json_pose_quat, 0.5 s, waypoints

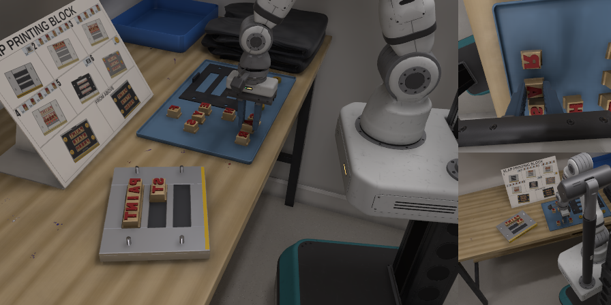R 398 7 34, 0 0 -100, 97 -26 0, 25. Camera 397 988 655, 4 -81 -59, -100 -8 5
{"arm": {"position": [0.398, 0.007, 0.034], "rotation": [0.001, 0.794, 0.608, -0.001], "gripper": 0.025}}

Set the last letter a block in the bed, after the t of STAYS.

{"arm": {"position": [0.424, 0.056, 0.076], "rotation": [0.000, 0.772, 0.635, 0.000], "gripper": 0.019}}
